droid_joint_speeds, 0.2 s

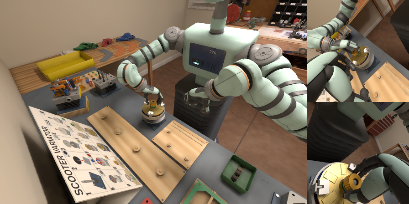R joints 66 38 -41 96 -119 126 66, 416 -79 130, 0 0 -100, -76 65 0, 36, tips 14 14 105, 20 62 105, 5 63 105. L joints 60 57 -24 118 135 -104 11, 406 135 219, 0 0 -100, 0 100 0, 28, tips 13 -11 91, 13 -68 92, 5 -37 62. Torso joints 230. Base. Camera 770 292 580, -52 -54 -66, -70 71 -4

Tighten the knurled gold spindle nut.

[0.92, -0.02, -1.20, -0.53, 0.28, 0.61, -2.30, 0.53, 0.000, 0.000, 0.000, 0.000, 0.005, 0.000, 0.000, 0.000, 0.000, 0.01, 0.01, 0.00, 0.01, 0.01, 0.00, 0.01, 0.65, 0.000, 0.000, 0.000, 0.000, 0.000, 0.000, 0.000, 0.000, 0.000, -0.002, 0.000, 0.000, 0.00]
